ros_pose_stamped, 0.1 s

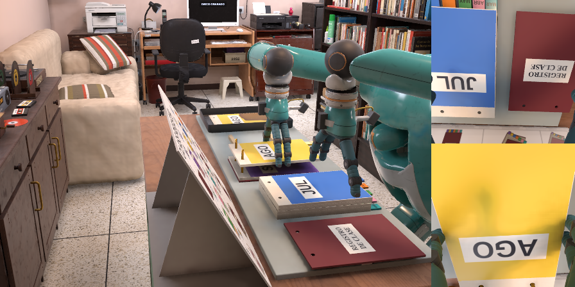R 478 -24 61, 0 0 -100, 12 99 0, 126, tips 0 -81 142, 12 81 142, -12 81 143. L 469 264 112, 0 1 -100, 10 99 1, 126, tips 0 92 135, 12 -90 136, -12 -90 136. Base. Camera 932 1011 488, -26 -90 -34, -96 27 0
right_pose: {position: {x: 0.4777, y: -0.0242, z: 0.0605}, orientation: {x: -0.058, y: -0.998, z: 0.002, w: 0.000}}
right_gripper: {position: 0.1261}
right_thumb: {thumb_x: 0.0000, thumb_y: -0.0813, thumb_z: 0.1419}
right_index: {index_x: 0.0115, index_y: 0.0810, index_z: 0.1421}
right_middle: {middle_x: -0.0115, middle_y: 0.0812, middle_z: 0.1429}
left_pose: {position: {x: 0.4693, y: 0.2637, z: 0.1123}, orientation: {x: -0.051, y: -0.999, z: -0.004, w: 0.002}}
left_gripper: {position: 0.1261}
left_thumb: {thumb_x: 0.0000, thumb_y: 0.0920, thumb_z: 0.1346}
left_index: {index_x: 0.0115, index_y: -0.0901, index_z: 0.1361}
left_middle: {middle_x: -0.0115, middle_y: -0.0903, middle_z: 0.1361}
base: {forward: 0.0000, left: 0.0000, turn_left: 0.000}

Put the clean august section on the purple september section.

right_pose: {position: {x: 0.4777, y: -0.0242, z: 0.0405}, orientation: {x: -0.058, y: -0.998, z: 0.002, w: 0.000}}
right_thumb: {thumb_x: 0.0000, thumb_y: -0.0737, thumb_z: 0.1448}
right_index: {index_x: 0.0115, index_y: 0.0764, index_z: 0.1441}
right_middle: {middle_x: -0.0115, middle_y: 0.0741, middle_z: 0.1460}
left_pose: {position: {x: 0.4691, y: 0.2638, z: 0.1121}, orientation: {x: -0.051, y: -0.999, z: -0.004, w: 0.002}}
left_index: {index_x: 0.0115, index_y: -0.0902, index_z: 0.1360}
left_middle: {middle_x: -0.0115, middle_y: -0.0902, middle_z: 0.1364}
